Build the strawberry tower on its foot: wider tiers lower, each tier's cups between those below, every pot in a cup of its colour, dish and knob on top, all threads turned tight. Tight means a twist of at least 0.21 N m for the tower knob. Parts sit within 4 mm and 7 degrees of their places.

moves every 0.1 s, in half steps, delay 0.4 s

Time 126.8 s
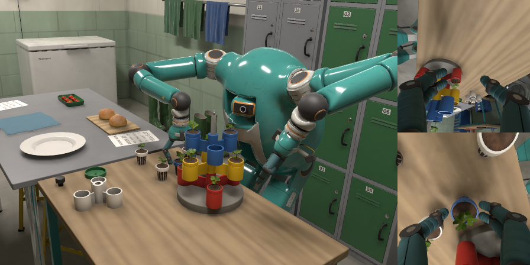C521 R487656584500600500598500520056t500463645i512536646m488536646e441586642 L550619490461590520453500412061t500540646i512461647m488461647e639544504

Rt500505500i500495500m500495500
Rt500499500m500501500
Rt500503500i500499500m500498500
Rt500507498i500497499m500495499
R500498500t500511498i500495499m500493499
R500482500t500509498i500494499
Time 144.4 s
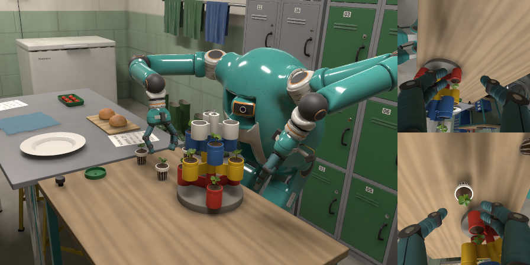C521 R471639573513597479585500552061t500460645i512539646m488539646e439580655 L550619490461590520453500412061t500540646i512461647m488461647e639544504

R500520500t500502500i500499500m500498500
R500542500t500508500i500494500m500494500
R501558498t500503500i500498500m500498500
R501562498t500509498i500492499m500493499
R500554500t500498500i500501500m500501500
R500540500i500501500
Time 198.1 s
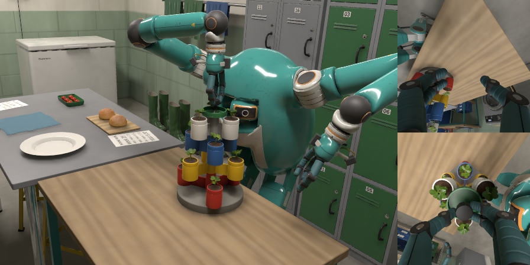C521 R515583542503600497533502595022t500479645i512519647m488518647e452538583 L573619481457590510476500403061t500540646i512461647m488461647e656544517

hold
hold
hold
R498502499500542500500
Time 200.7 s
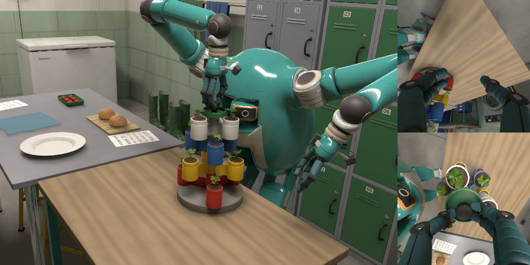C521 R515585543499600504435502424022t500479645i512518646m488518647e461519591 L573619481457590510476500403061t500540646i512461647m488461647e656544517

R501500498500596500500
R500500500500560500500
hold
hold
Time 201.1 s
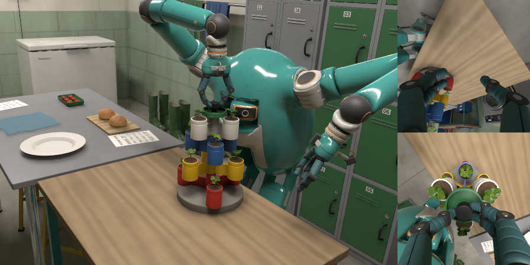C521 R515585542501600503400502491022t500479645i512518646m488518647e461519591 L573619481457590510476500403061t500540646i512461647m488461647e656544517

hold
R500500500500500500500t500507498i500495499m500495499
Rt500501500i500499500m500499500
Rt500499500i500501500m500501500
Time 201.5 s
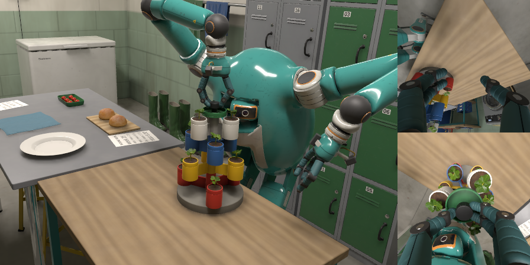C521 R515585542502600503404502527022t500479645i512518646m488518647e462516593 L573619481457590510476500403061t500540646i512461647m488461647e656544517

R500502500500494500500t500497500i500503500m500503500
R500502500500458500500t500497500i500504500m500504500
R500500500498416499500t500497500e488522487
R500500500498398499500t500499500i500503500m500504500
R499500502497396501500
R500500500498396499500e486528484
R500500500498396499500i500501500m500501499
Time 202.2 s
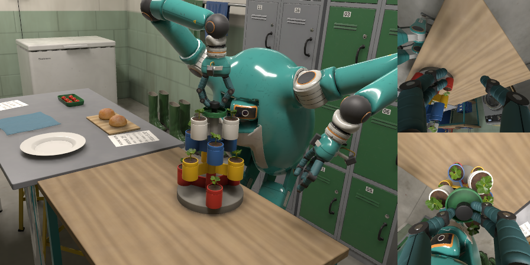C521 R515586542502600503400502505030t500475646i512522647m488522647e461519592 L573619481457590510476500403061t500540646i512461647m488461647e656544517

R500500500498398499500t500499500
R499500502498398499500
R498502499498396499500e488528487
R498502499499396497500
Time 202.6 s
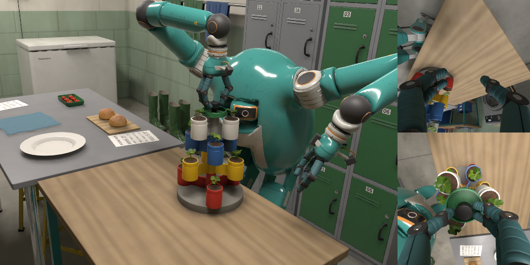C521 R515586543500600502420501440033t500474646i512524647m488525647e458524589 L573619481457590510476500403061t500540646i512461647m488461647e656544517

R500500500501396498500
R498500499500396500500e493530485
R499500497500396500500
R500500500500396500500
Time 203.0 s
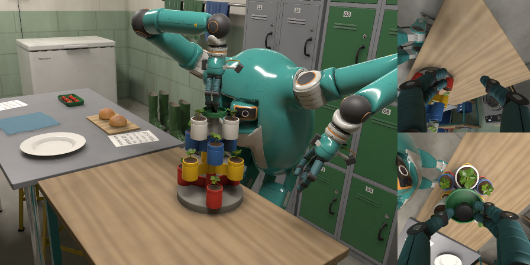C521 R514586542500600500495500400034t500474646i512525647m488525646e454532586 L573619481457590510476500403061t500540646i512461647m488461647e656544517

R500500500500396500500e497528486
R500500500500396500500
R501500498500396500500
R501500498500396500500e501502498
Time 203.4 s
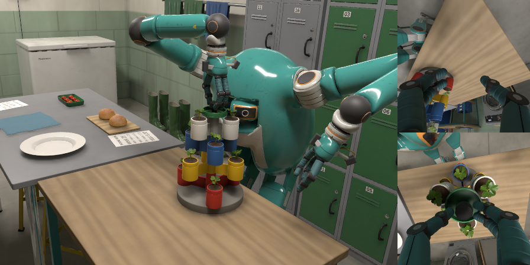C521 R514586542500600500560500420034t500474646i512525647m488525646e453537583 L573619481457590510476500403061t500540646i512461647m488461647e656544517

R501502498500396500500
R502500501498396499500e501494503
R502502501500396500500e500500500
R500498500500396500500e502496501
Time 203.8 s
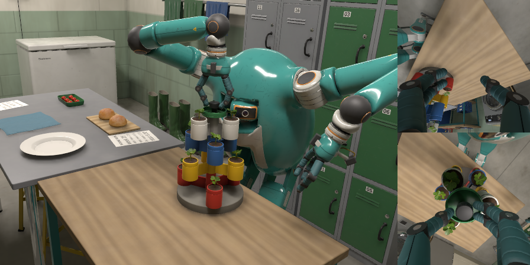C521 R514585542500600500599500486035t500474646i512525647m488525646e452544579 L573619481457590510476500403061t500540646i512461647m488461647e656544517

R501500498500396500500e501502498
R501500498498396499500e501494503
R502502501500396500500e497498503
R501498503500396500500e501502498
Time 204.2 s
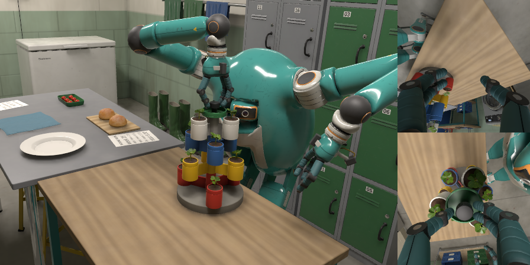C521 R515586542500600500580500560035t500474646i512525647m488525646e453543580 L573619481457590510476500403061t500540646i512461647m488461647e656544517

R502498501500396500500e503498499
R500504500500404500500
R500498500500440500500e496508499
R500500500500478500500
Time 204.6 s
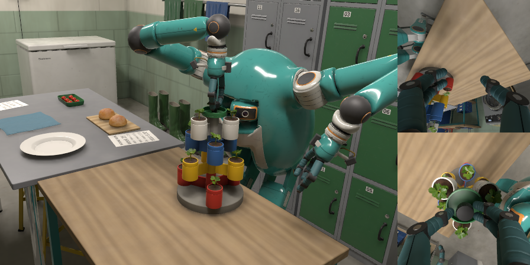C521 R515586542500600500514500599035t500474646i512525647m488525646e453543580 L573619481457590510476500403061t500540646i512461647m488461647e656544517

hold
hold
Rt500505500i500496500m500496500
Ri500495500
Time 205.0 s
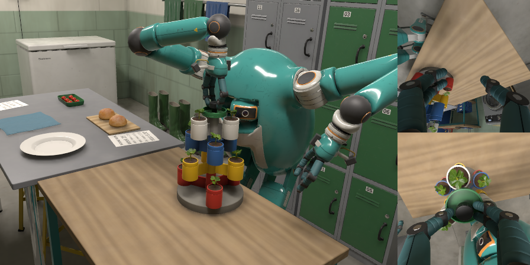C521 R515586542500600500452500587035t500474646i512525647m488525646e453544579 L573619481457590510476500403061t500540646i512461647m488461647e656544517

Rt500505500i500495500m500496500
Rt500505500i500495500m500496500
Rt500501500i500499500m500496500
R500500500500508500500m500496500
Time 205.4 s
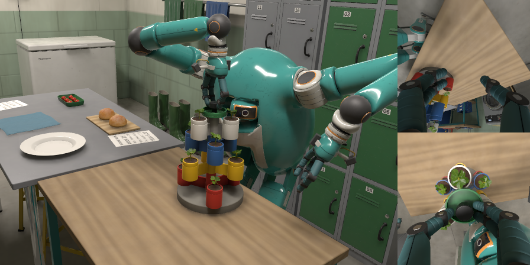C521 R515586542500600500450500587033t500474646i512524647m488525646e453544579 L573619481457590510476500403061t500540646i512461647m488461647e656544517

R500500500500544500500t500506498i500495498m500498499
R501500498500582500500t500512496i500491497m500494498e497478514
R499500497500598500500t500515495i500489497m500491497
R500500500500602500500t500514495i500489497e503470516
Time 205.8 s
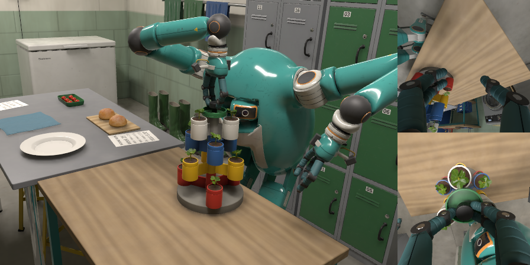C521 R515586542500600500450500587025t500478646i512521647m488521647e453544579 L573619481457590510476500403061t500540646i512461647m488461647e656544517

R500500500500604500500m500490497
R500500500500604500500e503472516
R500500500500604500500
R500500500500604500500e507468517
